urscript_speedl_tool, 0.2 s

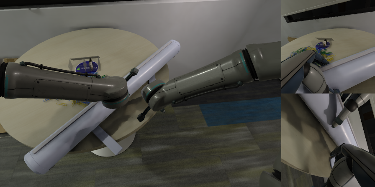R 61 547 383, 40 90 16, -54 9 84, 65, tips 15 -10 122, 16 104 118, 7 37 87, -9 31 78, -19 32 71. L -90 494 410, 29 89 36, 77 0 -64, 69, tips 15 -3 122, 21 -87 123, 4 -89 123, -13 -89 120, -28 -95 102. Camera 560, 0 79 62, 100 0 0

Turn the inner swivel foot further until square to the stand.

speedl(in_tool([-0.063, -0.035, 0.026, -0.03, 0.00, -0.06]), a=5) # right
rq_move(78) # right
set_thumb([0.000, 0.000, 0.000]) # right
set_index([0.000, 0.000, 0.000]) # right
set_middle([0.000, 0.000, 0.000]) # right
set_ring([0.000, 0.000, 0.000]) # right
set_little([0.000, 0.000, 0.000]) # right
speedl(in_tool([0.000, 0.000, 0.000, 0.00, 0.00, 0.00]), a=5) # left
rq_move(107) # left
set_thumb([0.000, 0.000, 0.000]) # left
set_index([0.000, 0.000, 0.000]) # left
set_middle([0.000, 0.000, 0.000]) # left
set_ring([0.000, -0.010, -0.002]) # left
set_little([0.000, 0.000, 0.000]) # left
